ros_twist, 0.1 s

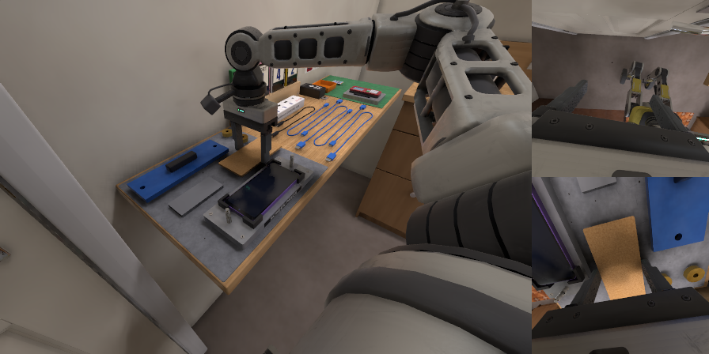R 440 -312 23, 0 0 -100, 98 17 0, 71. L 230 290 221, 0 0 -100, 0 -100 0, 110. Base. Head -42 41. Camera 103 -56 304, 56 -50 -65, -67 -75 0

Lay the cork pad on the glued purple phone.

right_twist: {linear: {x: -0.055, y: 0.028, z: 0.133}, angular: {x: -0.03, y: -0.02, z: -0.01}}
right_gripper: {position: 0.069}
left_twist: {linear: {x: 0.000, y: 0.000, z: 0.000}, angular: {x: 0.00, y: 0.00, z: 0.00}}
left_gripper: {position: 0.110}
cmd_vel: {linear: {x: 0.000, y: 0.000}, angular: {z: 0.00}}
head: {pan: 0.00, tilt: 0.00}
